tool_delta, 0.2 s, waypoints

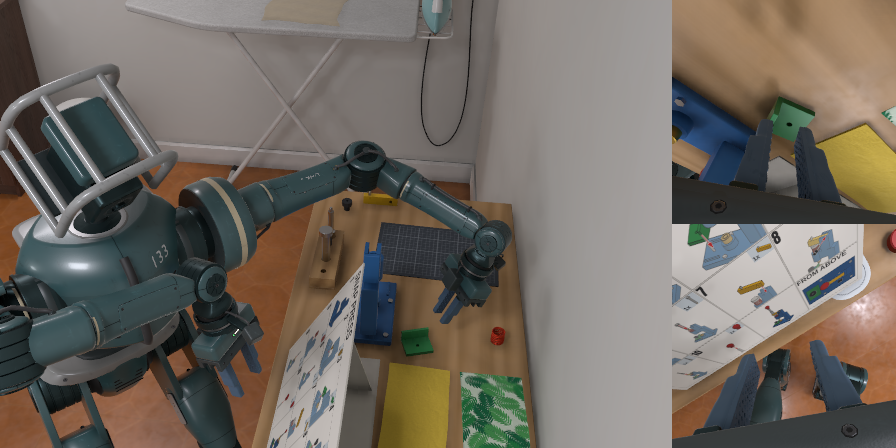R -146 952 815, 26 96 -9, -46 4 -89, 45. L 231 1096 1115, -40 92 -7, 37 9 -93, 20. Base. Camera 1173, 0 61 79, 100 -1 0

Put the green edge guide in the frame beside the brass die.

R500500500 L501497506501494511500 B500500500
